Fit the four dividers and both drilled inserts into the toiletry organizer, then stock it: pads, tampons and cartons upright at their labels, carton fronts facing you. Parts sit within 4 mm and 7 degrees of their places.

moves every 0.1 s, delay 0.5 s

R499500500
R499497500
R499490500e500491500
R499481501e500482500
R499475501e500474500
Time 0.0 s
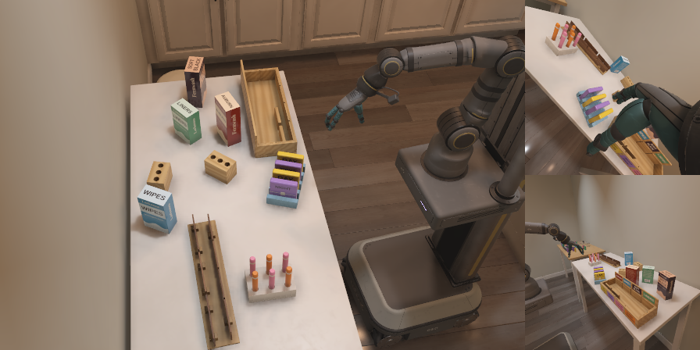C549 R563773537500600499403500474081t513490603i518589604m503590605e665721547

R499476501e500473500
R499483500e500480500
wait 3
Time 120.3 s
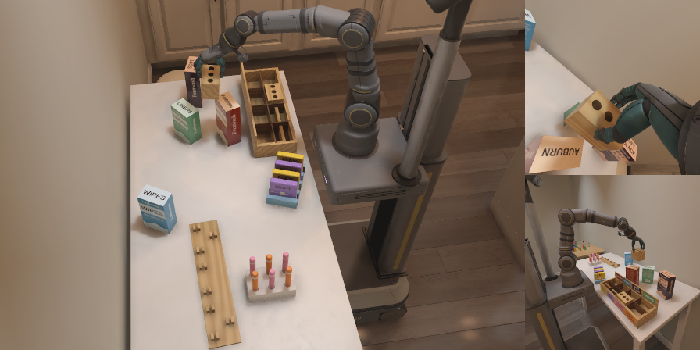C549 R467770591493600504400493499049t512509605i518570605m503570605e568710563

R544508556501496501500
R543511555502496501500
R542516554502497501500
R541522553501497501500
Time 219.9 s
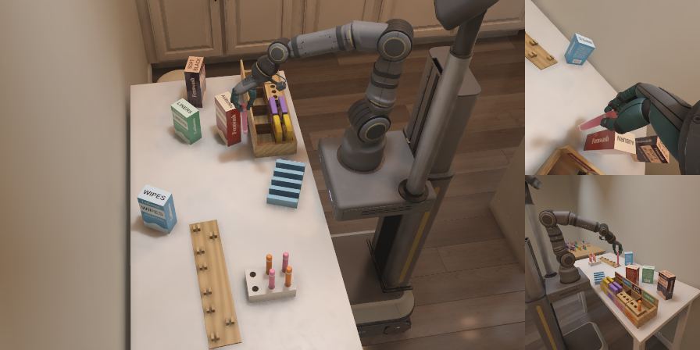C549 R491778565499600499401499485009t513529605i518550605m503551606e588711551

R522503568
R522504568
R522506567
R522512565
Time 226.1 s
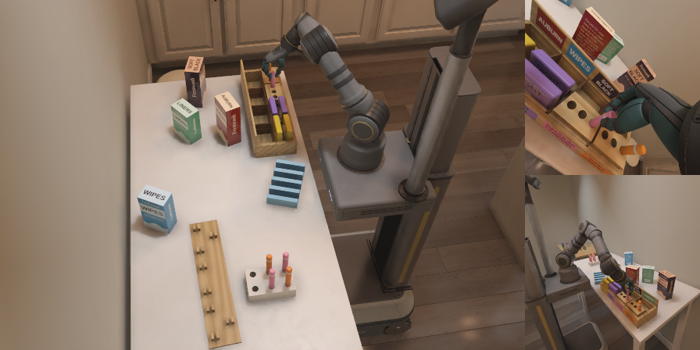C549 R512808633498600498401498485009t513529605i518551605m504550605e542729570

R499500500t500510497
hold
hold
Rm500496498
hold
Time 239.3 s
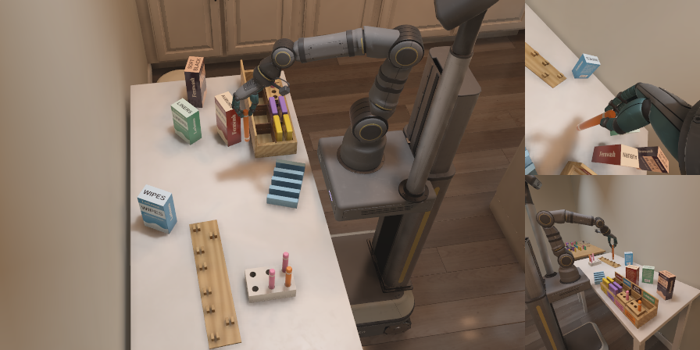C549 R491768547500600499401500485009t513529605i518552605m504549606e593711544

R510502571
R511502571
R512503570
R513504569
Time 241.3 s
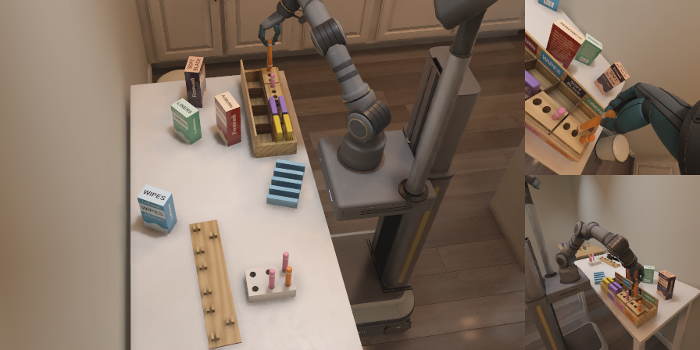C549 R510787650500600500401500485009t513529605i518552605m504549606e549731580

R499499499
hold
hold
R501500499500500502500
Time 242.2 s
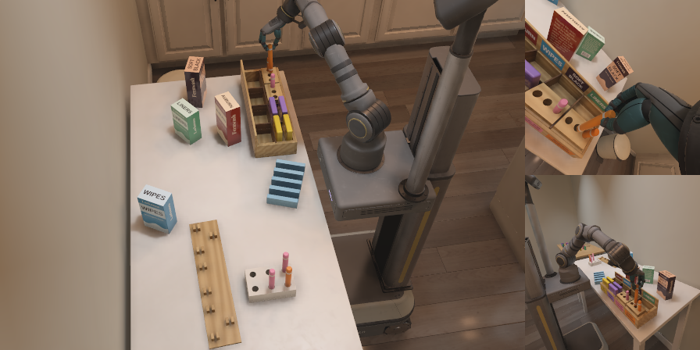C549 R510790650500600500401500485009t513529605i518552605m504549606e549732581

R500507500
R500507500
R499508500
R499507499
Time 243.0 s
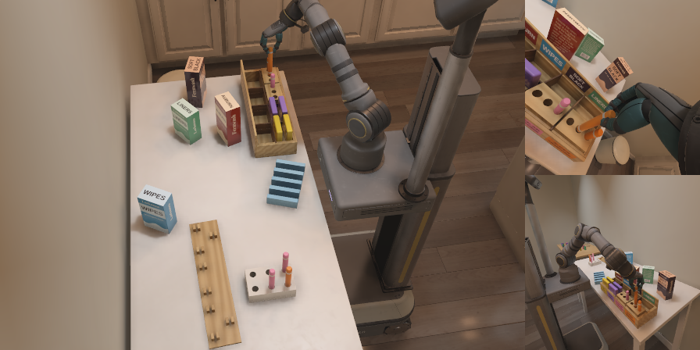C549 R511794650495600499401495485009t513529605i518552605m504549606e549732582

R500507500
R499508499
R499508499
R499508500
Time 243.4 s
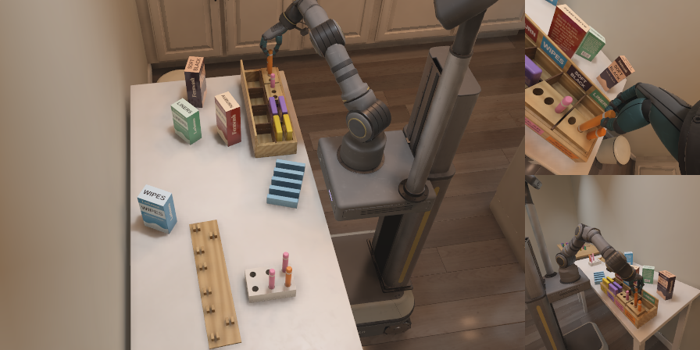C549 R510796650495600499401495485009t513529605i518552605m504549606e549733582

R500507500
R500507500
R500507499
R499507499
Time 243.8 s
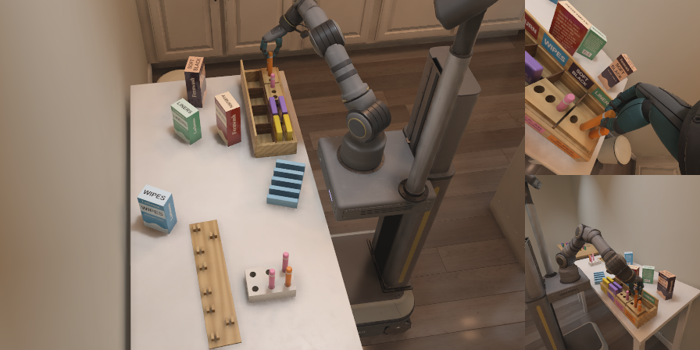C549 R511799650495600499401495485009t513529605i518552605m504549606e549733583

R499507499
R499507500
R500507500
R500507500
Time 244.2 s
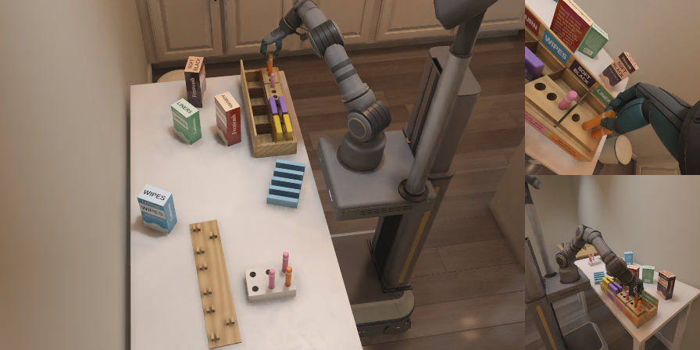C549 R511802650495600499401495485009t513529605i518552605m504549606e548734583

R500508499
R499508499
R499508499
R499507500
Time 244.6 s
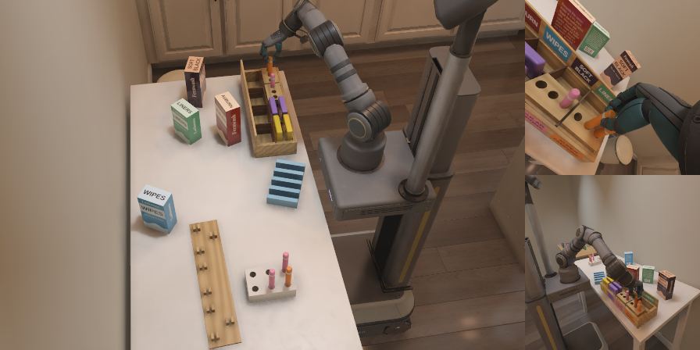C549 R510804650495600499401495485009t513529605i518552605m504549606e548735584

R500507500
R500507500
hold
R499503499
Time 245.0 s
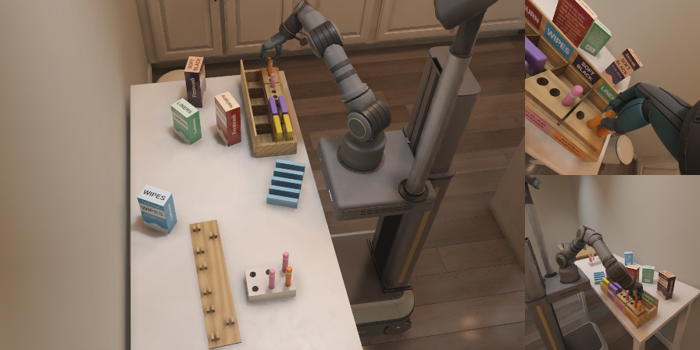C549 R511807650495600499401495485009t513529605i518552605m504549606e548735584

hold
Rt498509497m500495497
hold
hold
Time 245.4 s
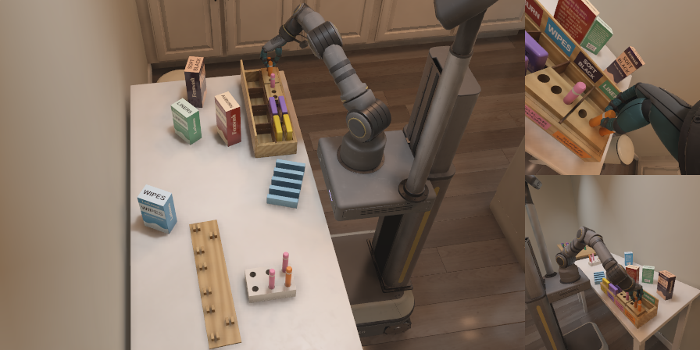C549 R511809650495600499401495485009t513529605i518552605m504549606e548736585

hold
R500500500
R500500499
hold
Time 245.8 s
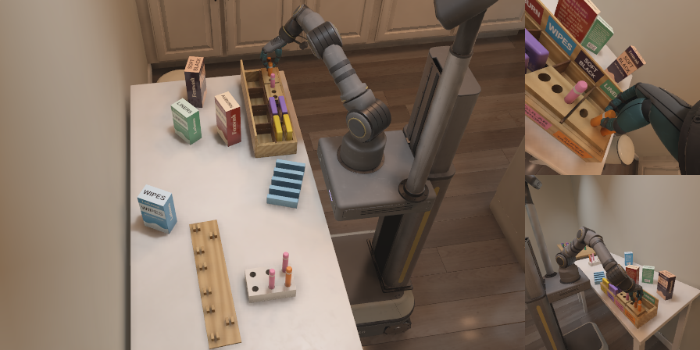C549 R510810650495600499401495485009t513529605i518552605m503549606e548736585

hold
R499500499
hold
hold
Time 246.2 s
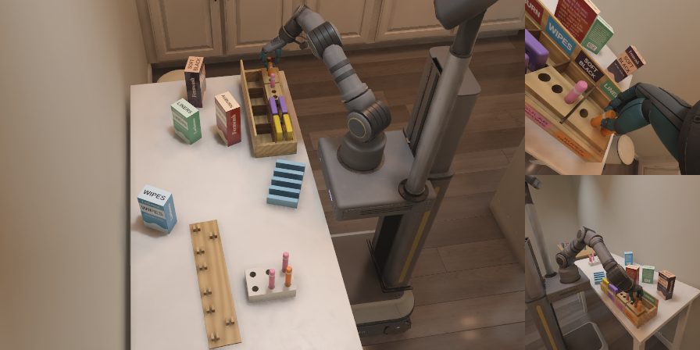C549 R511810650495600499401495485009t512529604i518552605m503549605e548736585

Rt500507498i500496499m500497499
Rt500502500i500499500m500499500
Rt500499500i500501500m500501500
Rt500499500i500501500m500501500
Rt500498500i500502500m500502500
Rt500498500i500503500m500503500
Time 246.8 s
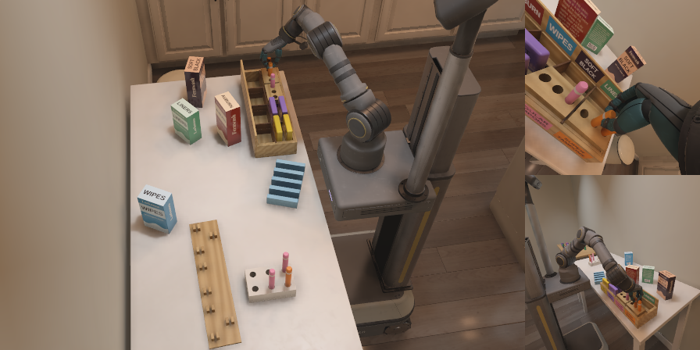C549 R511810650495600499401495485009t512529604i518552605m503549605e548736585

Rt500493500i500506500m500508500
Rt501494500
Ri500502500
hold
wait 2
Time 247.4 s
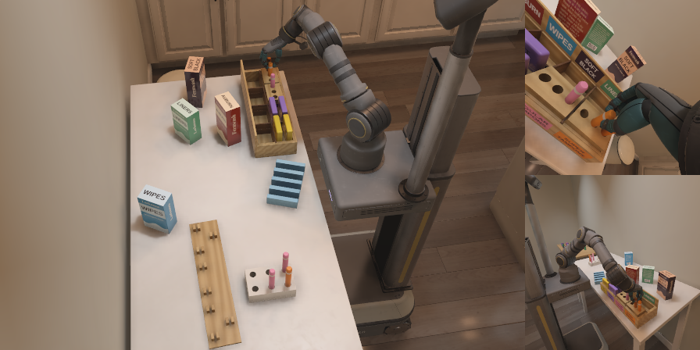C549 R511810650495600499401495485015t512526605i518555605m503552606e548736585

hold
hold
R499487499t500499500i500502500m501501500
R499475499
R498465497
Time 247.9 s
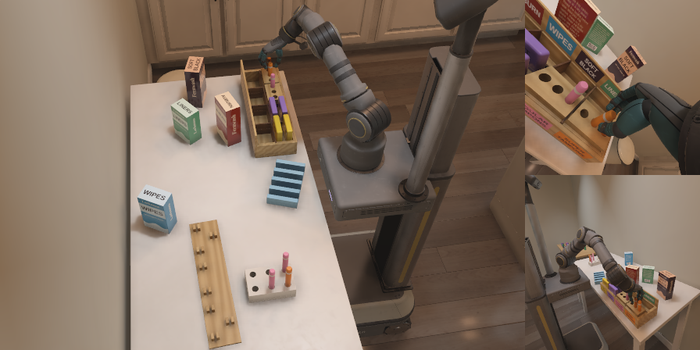C549 R511810650495600499401495485025t512520605i518558605m503558606e548736585

R497464492t500499500
R491466481
R484469468
R476474453
R472478444e505471455
R470483438
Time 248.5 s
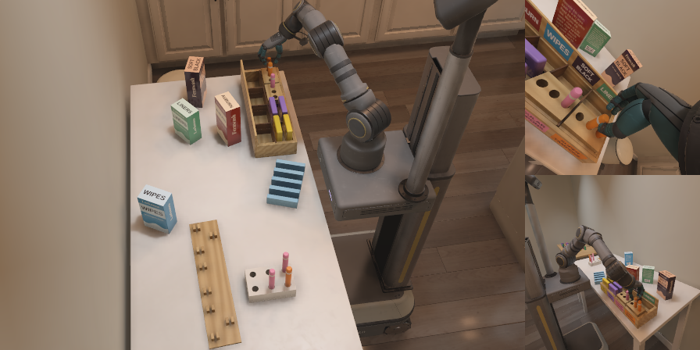C549 R510802649495600499401495485027t512520605i518560605m504559606e549733582

R470487436500500499500
R470490434
R470492433
R472493433
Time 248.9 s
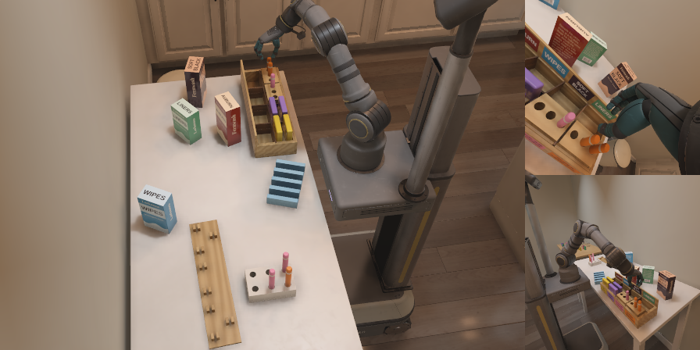C549 R505793639495600499401495486028t512519605i518560605m504559606e550724571

R473494432
R475495432
R477496431
R479497431500499500500
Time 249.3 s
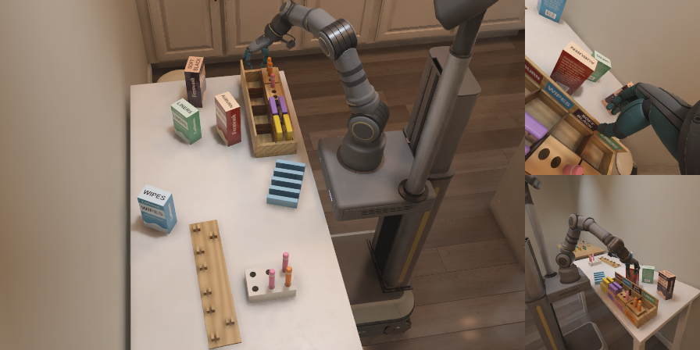C549 R496788618496600499401496486028t512519605i518560605m504559606e556716557

R481498430
R484498429
R487498429500500499500
R491498428
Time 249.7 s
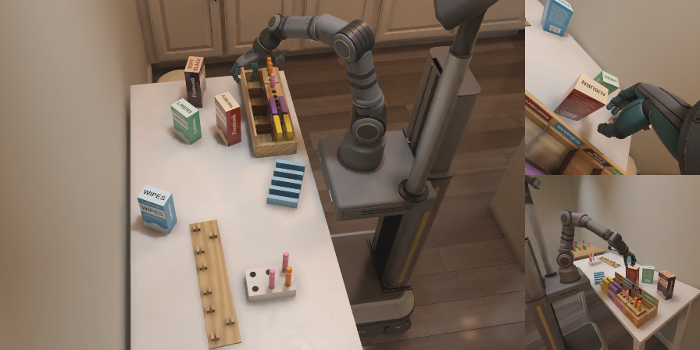C549 R487786596496600499401496486028t512519605i518560605m504559606e566712550

R494498428
R497498427
R501498427
R505499427
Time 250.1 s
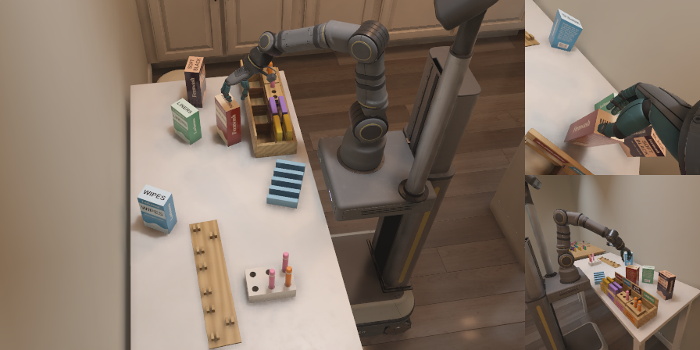C549 R481786573497600499401496485028t512519605i518560605m504559606e573710547

R508499428
R512499429
R514499430
R518500430499500499500
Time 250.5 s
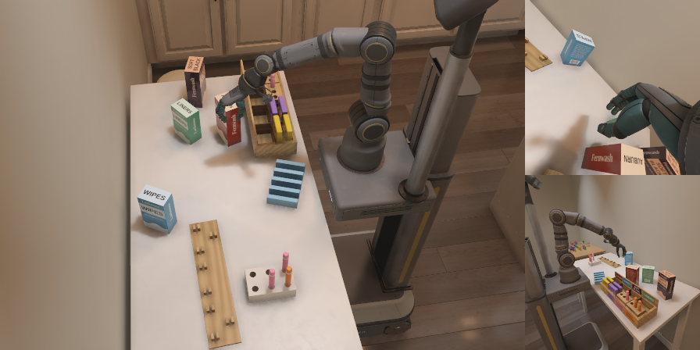C549 R480785549498600500401498485028t512519605i518560605m504559606e578710545

R521501431
R524501432
R526502433
R528502434
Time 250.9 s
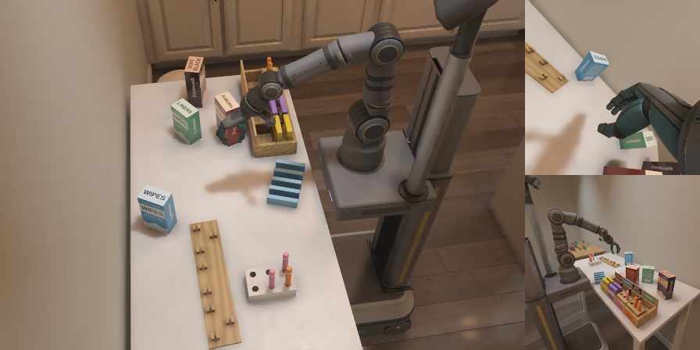C549 R483785526498600500401498485028t512519605i518560605m504559606e581710543

R529503434499500499500
R531503435
R532505436
R533507437
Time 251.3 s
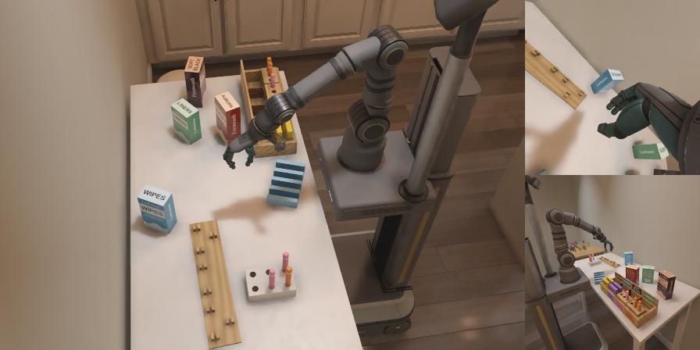C549 R490785503498600500401498485028t512519605i518560605m504559606e581710541

R534509438
R534513440499499499500
R532516444
R527520453
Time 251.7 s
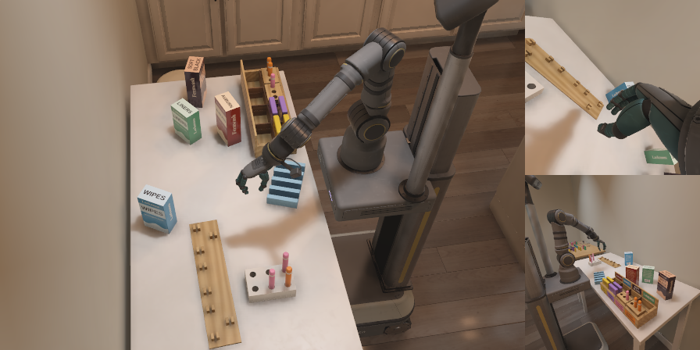C549 R500786481499600500401499485028t512519605i518560605m504559606e577710538

R522522463
R514522476
R508520487
R503513495
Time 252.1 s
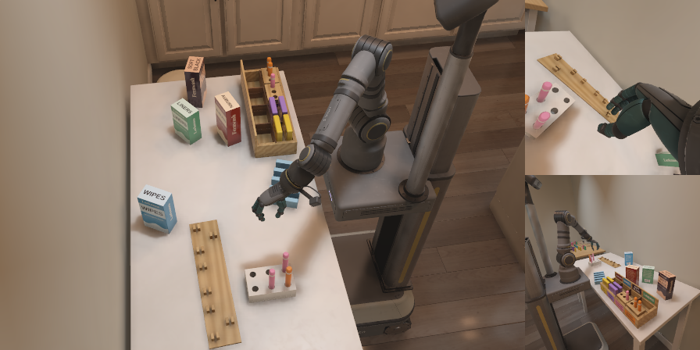C549 R511790461499600500401499485028t512519605i518560605m504559606e567712531

R501507499
R500502501
hold
hold
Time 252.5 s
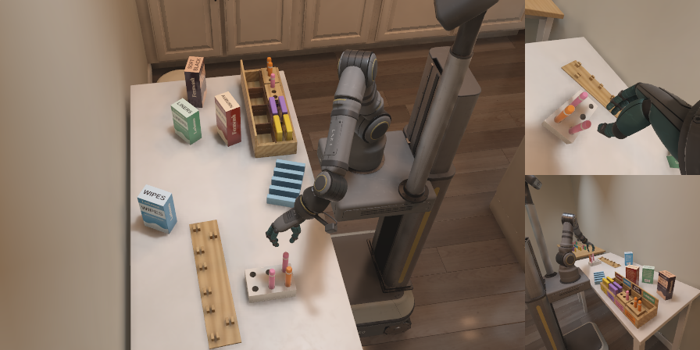C549 R518797449500600500401500484028t512519605i518560605m504559606e560716524

hold
hold
hold
R499499502
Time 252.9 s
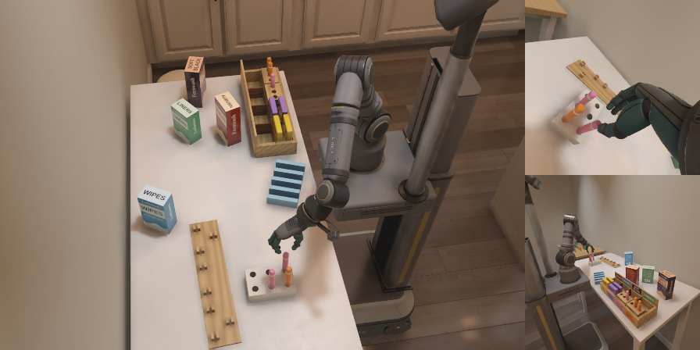C549 R519800448500600500401500484028t512519605i518560605m504559606e560716523

hold
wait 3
R500509502
R500518503
R500524503
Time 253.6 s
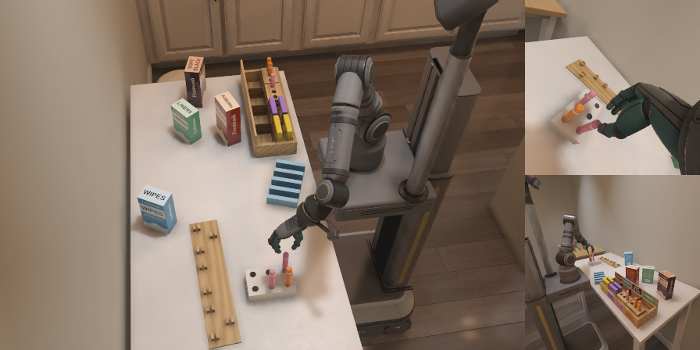C549 R518799448500600500401500484028t512519605i518560605m504559606e560716523

R500523502
R500519501
R500516501
R500512501
R499508501
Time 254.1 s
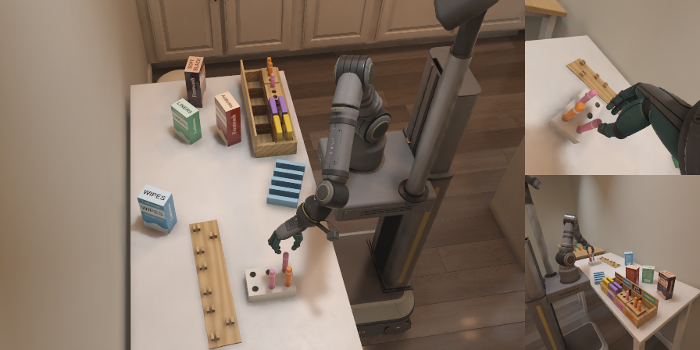C549 R518802449500600500401500485028t512519605i518560605m504559606e559716523

hold
R499502501
hold
hold
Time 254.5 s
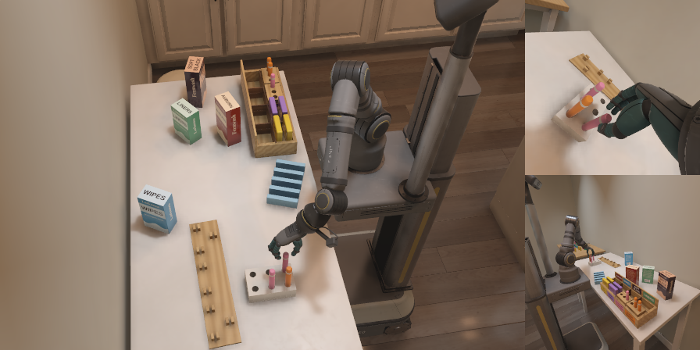C549 R519809449500600500401499484028t512519605i518560605m504559606e557719520

hold
Rt500504500i500497500m500496500
Rt500506500i500495500m500494500
Rt500506500i500495500m500494500
